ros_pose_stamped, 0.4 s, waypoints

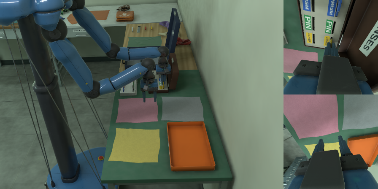R 489 -79 142, 0 1 -100, 100 1 0, 50. L 582 226 66, 0 0 -100, 100 0 0, 4. Base. Camera 505 -1400 1070, -4 83 -56, 100 1 -5
right_pose: {position: {x: 0.4885, y: -0.0791, z: 0.1418}, orientation: {x: -0.705, y: -0.710, z: -0.003, w: 0.001}}
right_gripper: {position: 0.0497}
left_pose: {position: {x: 0.5815, y: 0.2262, z: 0.0664}, orientation: {x: -0.707, y: -0.707, z: 0.000, w: 0.001}}
left_gripper: {position: 0.0040}
base: {forward: 0.0000, left: 0.0000, turn_left: 0.000}

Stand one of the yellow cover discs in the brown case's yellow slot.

right_pose: {position: {x: 0.4886, y: -0.0790, z: 0.1417}, orientation: {x: -0.704, y: -0.710, z: -0.003, w: 0.001}}
left_pose: {position: {x: 0.5820, y: 0.2265, z: 0.0578}, orientation: {x: -0.707, y: -0.707, z: 0.000, w: 0.001}}
left_gripper: {position: 0.0049}
base: {forward: 0.0000, left: 0.0002, turn_left: 0.000}
